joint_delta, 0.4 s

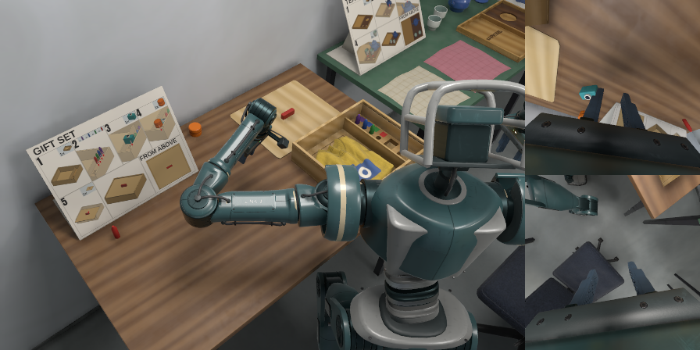R joints 137 79 -118 131 -72 98 -54, 311 -311 177, 1 0 -100, 96 27 0, 55. L joints 96 97 -82 129 82 -100 85, 322 445 148, 16 22 -96, -83 56 -1, 32. Torso joints 289. Base. Camera -618 383 1172, 64 1 -76, 2 -100 1

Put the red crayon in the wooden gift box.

R501499501500501501500500 L540645472449477515332503 B500500500
